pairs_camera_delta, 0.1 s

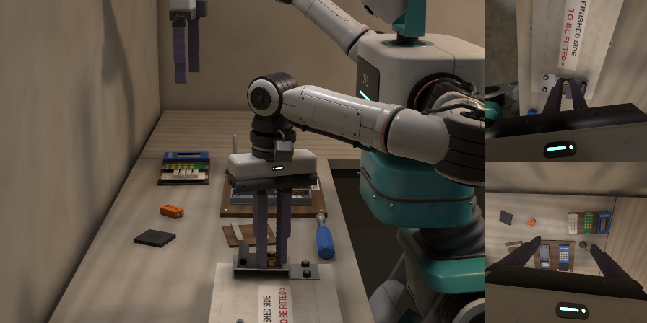R -120 -197 1702, 0 96 28, 14 -28 95, 128. L 46 149 1222, 0 96 28, -96 8 -28, 21. Base. Camera 560, 0 -96 -28

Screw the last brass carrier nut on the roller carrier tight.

R: position x=+0 y=+0 z=+0 | L: rotation rx=+0.0 ry=-0.1 rz=+0.0 grip=-21 | base forward=+0 left=+0 turn_left=+0.0
